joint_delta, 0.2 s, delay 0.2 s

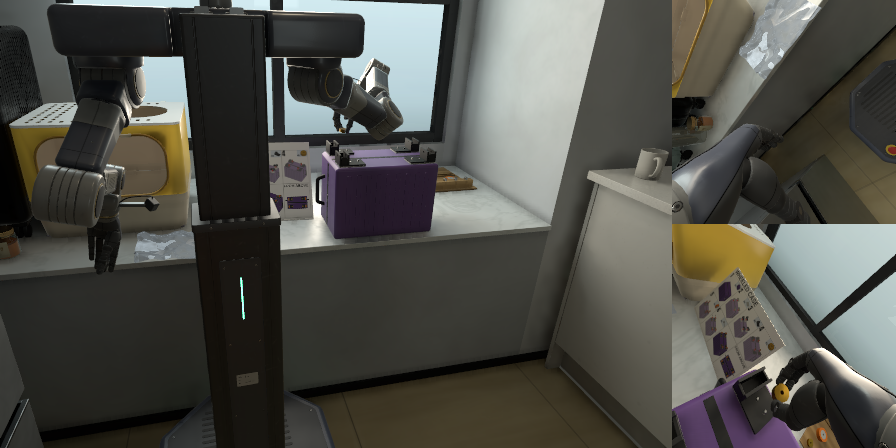R joints 53 69 -45 50 72 -81 -46, 599 -440 1026, 0 4 -100, 87 49 2, 20, tips 16 30 124, 23 65 125, 5 65 125, -10 43 56, -22 42 51. L joints -13 -57 17 129 0 -63 -1, 128 307 812, -44 26 -86, -90 -4 44, 96, tips 15 12 123, 21 -106 124, 4 -106 125, -13 -107 122, -28 -104 102. Torso joints 637. Base. Camera -968 50 1392, 87 -26 -41, -28 -96 3

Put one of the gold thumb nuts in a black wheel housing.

R499500500500500500501485t500510498i499495498m500496499r500499500l501500501 L499501501499501500499500 B500501499
